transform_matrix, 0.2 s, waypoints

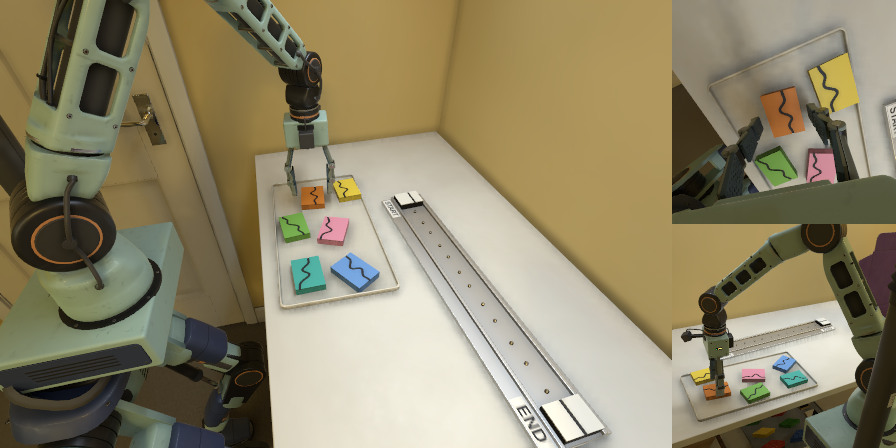R 400 295 48, 0 0 -100, 99 -14 0, 76. Base. Camera 324 -435 526, 14 76 -64, 98 -21 -4
matrix: 0.139 0.990 -0.002 0.400 0.990 -0.139 0.004 0.295 0.003 -0.003 -1.000 0.048; gripper: 0.076
base: 0.000 0.000 0.000

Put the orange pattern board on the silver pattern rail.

matrix: 0.141 0.990 -0.002 0.400 0.990 -0.141 0.004 0.295 0.004 -0.003 -1.000 0.044
